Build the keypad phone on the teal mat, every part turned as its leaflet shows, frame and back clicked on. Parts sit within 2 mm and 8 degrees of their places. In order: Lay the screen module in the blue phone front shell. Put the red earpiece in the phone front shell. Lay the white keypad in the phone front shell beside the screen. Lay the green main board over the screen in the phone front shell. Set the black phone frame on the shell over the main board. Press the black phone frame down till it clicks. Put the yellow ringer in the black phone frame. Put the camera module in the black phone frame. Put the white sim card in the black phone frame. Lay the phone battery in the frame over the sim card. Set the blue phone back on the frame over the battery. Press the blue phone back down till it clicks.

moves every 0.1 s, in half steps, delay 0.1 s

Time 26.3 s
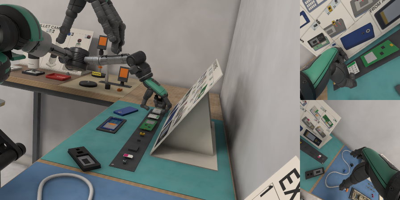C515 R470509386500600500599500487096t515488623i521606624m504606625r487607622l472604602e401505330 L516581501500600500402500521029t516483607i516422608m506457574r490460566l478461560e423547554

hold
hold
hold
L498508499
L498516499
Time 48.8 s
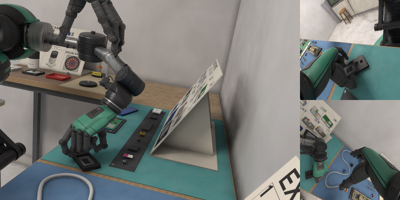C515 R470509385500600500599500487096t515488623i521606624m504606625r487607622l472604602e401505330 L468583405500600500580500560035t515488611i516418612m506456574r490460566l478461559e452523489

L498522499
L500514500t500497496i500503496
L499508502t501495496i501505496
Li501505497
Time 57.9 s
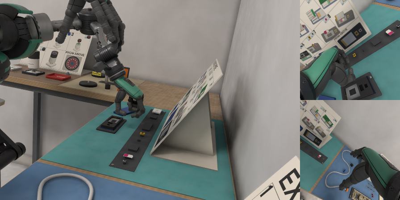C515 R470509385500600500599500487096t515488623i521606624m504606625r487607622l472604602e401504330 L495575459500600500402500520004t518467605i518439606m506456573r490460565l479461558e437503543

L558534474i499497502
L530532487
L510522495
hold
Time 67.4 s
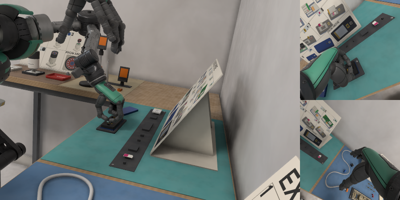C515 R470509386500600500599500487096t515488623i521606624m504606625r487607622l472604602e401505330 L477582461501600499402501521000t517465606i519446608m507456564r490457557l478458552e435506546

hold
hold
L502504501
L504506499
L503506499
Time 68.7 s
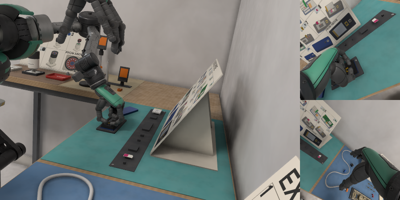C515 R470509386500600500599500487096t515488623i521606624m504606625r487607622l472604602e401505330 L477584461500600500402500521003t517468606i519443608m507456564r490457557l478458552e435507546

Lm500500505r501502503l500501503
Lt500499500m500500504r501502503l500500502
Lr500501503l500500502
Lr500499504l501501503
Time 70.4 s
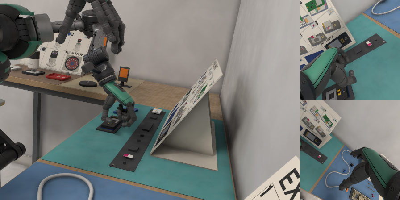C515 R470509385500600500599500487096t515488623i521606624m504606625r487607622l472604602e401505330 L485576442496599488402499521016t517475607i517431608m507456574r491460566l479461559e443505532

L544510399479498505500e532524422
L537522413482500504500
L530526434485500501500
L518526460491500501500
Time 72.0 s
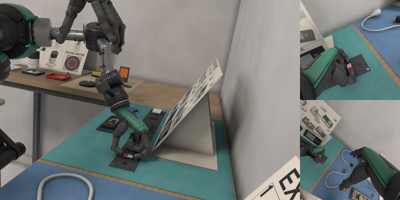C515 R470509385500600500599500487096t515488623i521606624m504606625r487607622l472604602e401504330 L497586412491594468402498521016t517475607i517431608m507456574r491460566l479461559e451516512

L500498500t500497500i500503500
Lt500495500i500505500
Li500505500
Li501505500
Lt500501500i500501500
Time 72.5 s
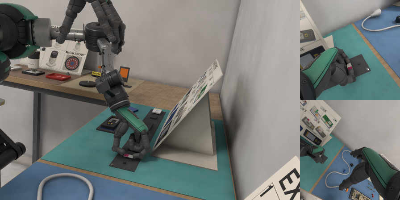C515 R470509385500600500599500487096t515488623i521606624m504606625r487607622l472604602e401504330 L497586412491594468402498521010t517471607i517435608m507456574r491460566l479461559e451516512

Lt500502499i500502499m500500499r499500499l500499499
Lt500501499m500500498r499500498l500499498
Lt500499499i500503499m500500497r500500497
L500498500
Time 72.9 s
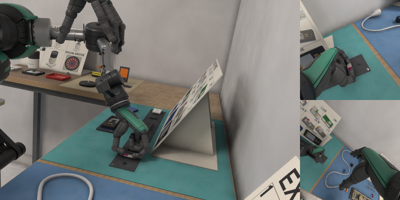C515 R470509385500600500599500487096t515488623i521606624m504606625r487607622l472604602e401504330 L497586412491594468402498521011t517472606i518437608m507456573r490460565l479461558e451516512

L500494500r500499498l500500499
L500488500
L498482499
L498480499m500500499
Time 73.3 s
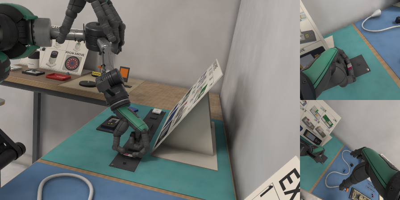C515 R470509385500600500599500487096t515488623i521606624m504606625r487607622l472604602e401504330 L497585412491594468402498521010t517472606i518437608m507456571r490459563l478460557e451515512

L500486500
L500494500
Le501492496
hold
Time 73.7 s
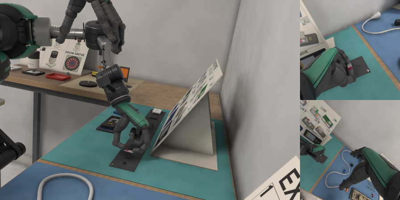C515 R470509385500600500599500487096t515488623i521606624m504606625r487607622l472604602e401504330 L497582412491594468402498521010t517472606i518437608m507456570r490459563l478460557e451514513

hold
L499492504
L497484509502504501500
L492478523503518499500
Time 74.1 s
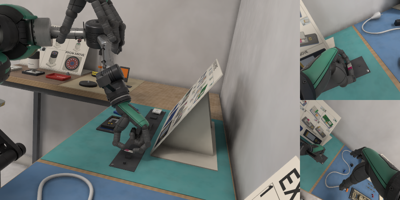C515 R470509385500600500599500487096t515488623i521606624m504606625r487607622l472604602e401505330 L497582412491594468402498521010t517472606i518437608m507456570r490459563l478460557e451513512

L487474542503532499500
L481476565504546499500
L475480582505558498500
L472486590505566498500
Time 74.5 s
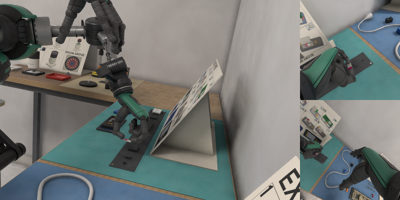C515 R470509385500600500599500487096t515488623i521606624m504606625r487607622l472604602e401505330 L495577419487595471407498536010t517472606i518437608m507456570r490459563l478460557e449511522

L472490592503568497500
L472496590504568495500e463526570
L472500590504566495500
L470502589503566497500
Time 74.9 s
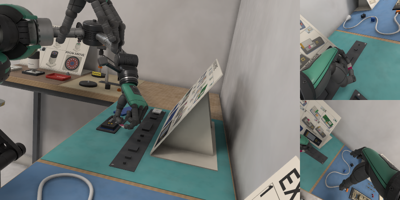C515 R470509386500600500599500487096t515488623i521606624m504606625r487607622l472604602e401505330 L489575440479597485436499577010t517472606i518437608m507456570r490459563l478460557e441515539

L469508593503568497500
L469512593502568494500
L470518589501566496500
L474522578501558496500e486512516
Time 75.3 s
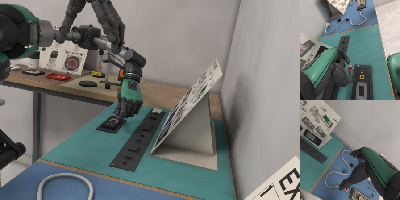C515 R470509385500600500599500487096t515488623i521606624m504606625r487607622l472604602e401505330 L483576460479598497478499598010t517472606i518437608m507456570r490459563l478460557e435521548

L479526560501546498500
L486524540500530500500
L493522521500516500500
L497514509
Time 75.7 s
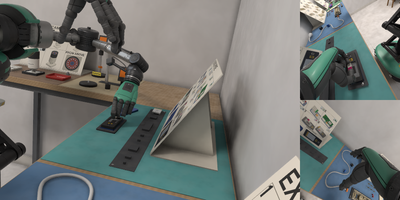C515 R470509386500600500599500487096t515488623i521606624m504606625r487607622l472604602e401505330 L479581473482598503511499599010t517472606i518437608m507456570r490459563l478460557e433523551

hold
hold
hold
L500502500503500497500
L500504500504500495500
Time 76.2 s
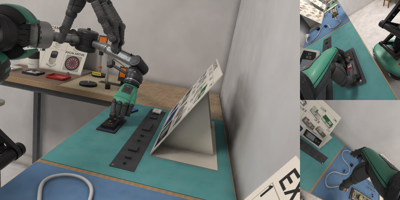C515 R470509386500600500599500487096t515488623i521606624m504606625r487607622l472604602e401505330 L479583474482598503514499599010t517472606i518437608m507456570r490459563l478460557e433524551

L500506500
L500506500
Li500501500
Lt500501500i500499500
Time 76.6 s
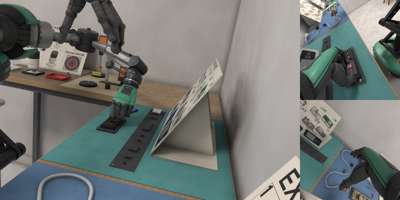C515 R470509385500600500599500487096t515488623i521606624m504606625r487607622l472604602e401505330 L479584474484599505514497599010t517472606i518437608m507456570r490459563l478460557e432524551

Lt500502500i500498500
Lt500503500i500497500
Lt499505500i499494500m500500501r500500501l500500501
Lt499505500i499493499m500500503r500500502
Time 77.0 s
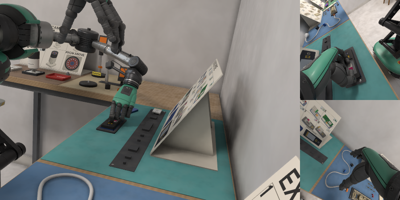C515 R470509385500600500599500487096t515488623i521606624m504606625r487607622l472604602e401505330 L479585474484599505514497599013t517474606i518435608m507456570r490459563l478460557e432524551

Lt499503500l500500502
Lt500501500m499500503r500500502
Ll501500501
Lm500500501r500501501
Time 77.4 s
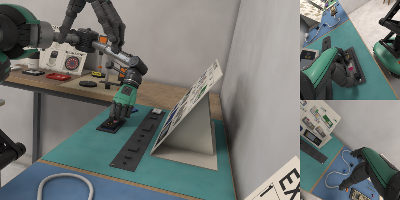C515 R470509386500600500599500487096t515488623i521606624m504606625r487607622l472604602e401505330 L479585474484599505514497599020t517478606i517429607m506457574r490459565l478460559e432524551

Ll501501501
Li500499501
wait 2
L501492503501496498500
L506482508501492498500t500502500i499497500
L518474521501480498500
L530472536499466497500i500499500
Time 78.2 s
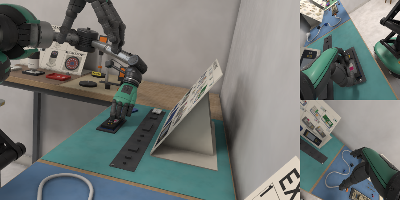C515 R470509385500600500599500487096t515488623i521606624m504606625r487607622l472604602e401505330 L479584475485599505512497599021t517478606i517428608m506457574r490460566l479461560e432524552

L543474551499452496500
L554478564500442494500
L557482567501438492500e462486529
L557486567501436492500e463486527
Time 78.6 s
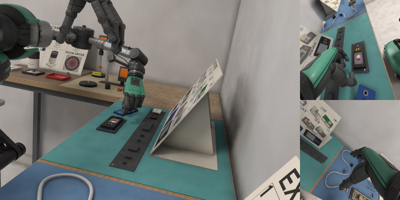C515 R470509385500600500599500487096t515488623i521606624m504606625r487607622l472604602e401505330 L487578483486599501485497599024t517480606i517426608m506457574r490460566l479461560e425522558

L557490567503436492500
L557496567503436492500
L559498568505436493500
L557502567505436493500
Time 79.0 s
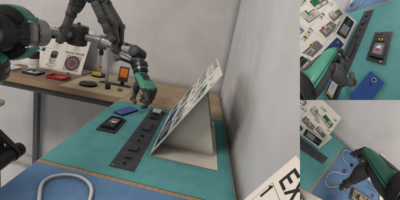C515 R470509385500600500599500487096t515488623i521606624m504606625r487607622l472604602e401505330 L501576498493600496437498578024t517480606i517426608m506457574r490460566l479461560e419520563

L557506567506436494500
L556510564506438494500
L551516554506446496500e513496492
L540522544505456498500e514492490
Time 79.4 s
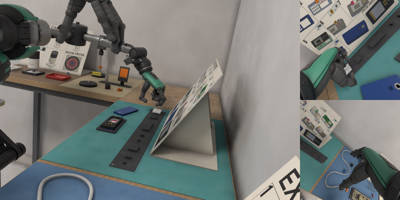C515 R470509386500600500599500487096t515488623i521606624m504606625r487607622l472604602e401505330 L513577512498600497409500542024t517480606i517426608m506457574r490460566l479461560e418520563

L526524528505472498500e513498492
L512520513504486499500
L502516505
L502502501501498498500
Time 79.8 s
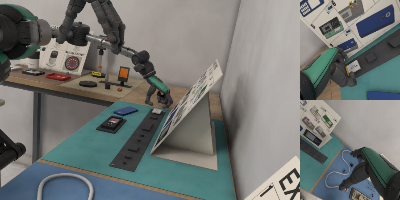C515 R470510385500600500599500487096t515488623i521606624m504606625r487607622l472604602e401505330 L519581519500600500402500521024t517480606i517426608m506457574r490460566l479461560e420520562

hold
hold
L500508500
L500514500
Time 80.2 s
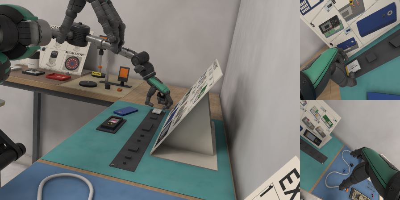C515 R470509386500600500599500487096t515488623i521606624m504606625r487607622l472604602e401505330 L520582519501600500402501520024t517480606i517426608m506457574r490460566l479461560e420520562

L500514500
L500510500500502500500t500497500i500503500
Lt500495500i500505500
Li500505500
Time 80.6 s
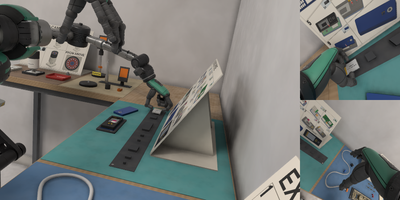C515 R470509386500600500599500487096t515488623i521606624m504606625r487607622l472604602e401505330 L520584519500600500402500520024t517480606i517427608m506457574r490460566l479461560e421520562

Li501505500
Lt500498500
Lt500501500i500502499l500500499
Lt500498499i500504498m500500497r500500497l500500498
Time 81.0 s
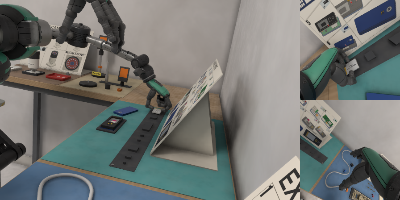C515 R470509385500600500599500487096t515488623i521606624m504606625r487607622l472604602e401505330 L520585519500600500402500521017t517476607i517432608m506457574r490460566l479461560e421520562

Ll501500497
Lt501496499i501505499m500500497r500500497
L498492499m500500497r500500497l501499497
L494484494i501505498m500500497r500500497
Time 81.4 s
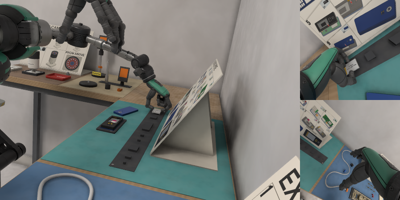C515 R470509386500600500599500487096t515488623i521606624m504606625r487607622l472604602e401505330 L520585519500600500402500521017t517476607i517432608m506457571r490460563l479461557e421520562

L479474476m500500497r500500497l500500498
L461466454t499496498m500500497r500499498l500500498
L437466431
L421472411m500499498r500499498l500499499
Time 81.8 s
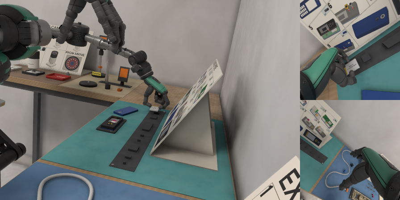C515 R470509386500600500599500487096t515488623i521606624m504606625r487607622l472604602e401505330 L516580514501600500402501521017t518476607i517432608m507456567r490460560l479461554e419519563

L412482401
L411490398e503492497
L411500398497500501500m500500499r499499499l500499499e511490493
L414506402
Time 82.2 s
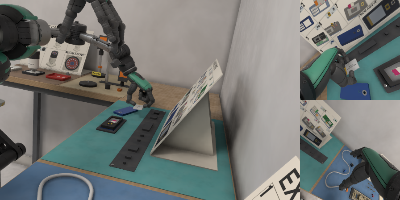C515 R470509386500600500599500487096t515488623i521606624m504606625r487607622l472604602e401505330 L498576495501600500402501521017t517476607i517432608m506455565r490459558l479460553e416519564

L424516416
L441522432
L462526457
L480524478
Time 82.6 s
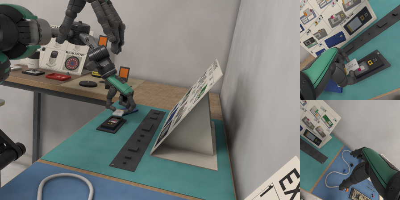C515 R470509385500600500599500487096t515488623i521606624m504606625r487607622l472604602e401505330 L482579477501600499402501521017t517476607i517432608m507456565r490458557l478459552e422519561

L492514493499500502500
hold
hold
hold
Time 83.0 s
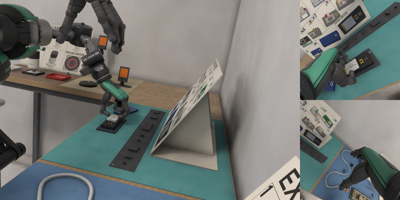C515 R470509386500600500599500487096t515488623i521606624m504606625r487607622l472604602e401505330 L479582474500600499402500520017t517476607i517432608m507456565r490458557l478459552e423520560

hold
hold
L502500501
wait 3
L501502498
L501506498503498499500
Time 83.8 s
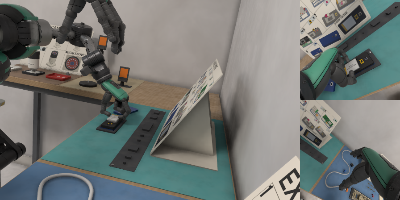C515 R470509385500600500599500487096t515488623i521606624m504606625r487607622l472604602e401505330 L480582474500600499402500521017t517476607i517432608m507456565r490458557l478459552e423520560

L501508498
L500508500t500497499i501504499
Lt500499500i500501500
Lt500501500i500499500
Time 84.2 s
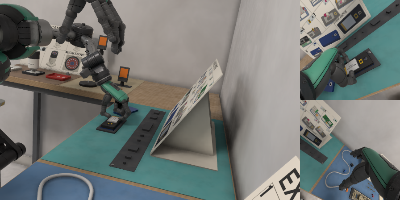C515 R470509385500600500599500487096t515488623i521606624m504606625r487607622l472604602e401505330 L480584474501600500402501520017t517476607i517432608m507456565r490458557l478459552e424520559

Lt500502500i500498500
Lt500503500i500497500
L500500500i499497500m500501504r500500503l500501503
Li499498499m500500506r500501504
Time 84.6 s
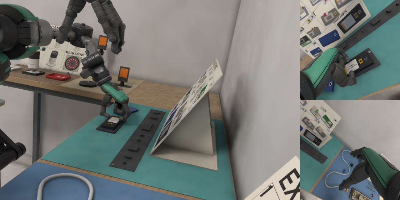C515 R470509386500600500599500487096t515488623i521606624m504606625r487607622l472604602e401505330 L480584474501600500402501520019t517477607i517430608m507456565r490458557l478459552e424520559

Lm500500506
Lm500500505r500500502l500500502
Lr500500502
Lm500500502l501500502
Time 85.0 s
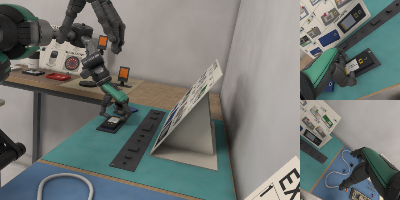C515 R470509386500600500599500487096t515488623i521606624m504606625r487607622l472604602e401505330 L480584474501600500402501520022t517479607i517428608m507456572r490459561l478460555e424520559

Lr500500502
Lm500500501r500500502l501500502
L500498500r500500502
L501490503r500500502
L501480509500504500500t499502499i500497500l500501501
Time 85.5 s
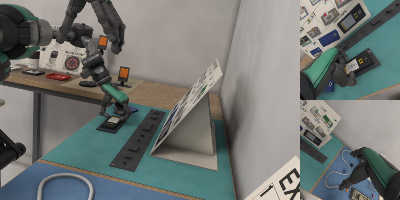C515 R470509385500600500599500487096t515488623i521606624m504606625r487607622l472604602e401505330 L480584474501600500402501520022t517479607i517428608m506456574r490459565l479460558e424520559

L505470529500510500500t498508503i499492503r500501501
L509466552500516500500t498508504i498492504
L515470577500522500500
L519480596500528500500i500498501
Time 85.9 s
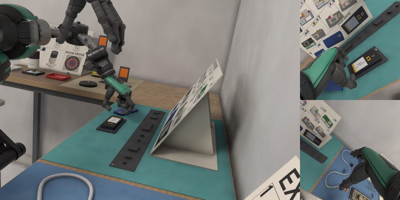C515 R470509385500600500599500487096t515488623i521606624m504606625r487607622l472604602e401505330 L482578482501600500404501528033t515486610i515420611m506456574r490460566l478461559e418519563

L522492605500530500500
L521504603500530500500
L518518587500528500500
L515528567500522500500
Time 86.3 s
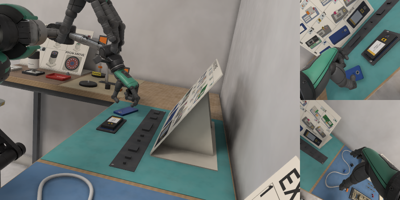C515 R470509386500600500599500487096t515488623i521606624m504606625r487607622l472604602e401505330 L486577503500600500412500547035t515488611i515419612m506456574r490460566l478461559e402521571

L509530541502514501500
L503524520
L501514504
hold
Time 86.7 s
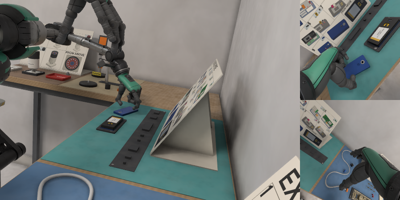C515 R470509386500600500599500487096t515488623i521606624m504606625r487607622l472604602e401505330 L488582511500600500416500554035t515488611i515419612m506456574r490460566l478461559e399522572

hold
hold
hold
L500510500
L500520500
